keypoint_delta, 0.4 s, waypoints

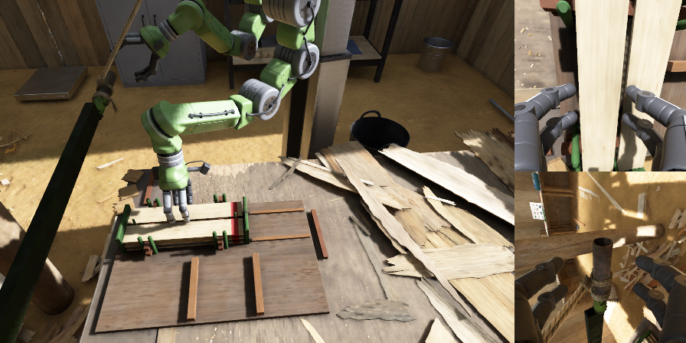R -405 429 930, -82 50 -29, 47 87 17, 81, tips 18 -49 147, 18 48 146, -18 49 146, -18 -49 147. L -205 650 534, 2 98 -19, 8 -19 -98, 55, tips 18 35 146, 18 -36 146, -18 -36 146, -18 36 146. Base. Camera 1438, 0 69 72, 100 0 0

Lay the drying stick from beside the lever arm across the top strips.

R500500500498496499502504501t500500500i500500500m500500500r500500500 L457486538541505520473498509i500499500m500499500r500500500 B500500500
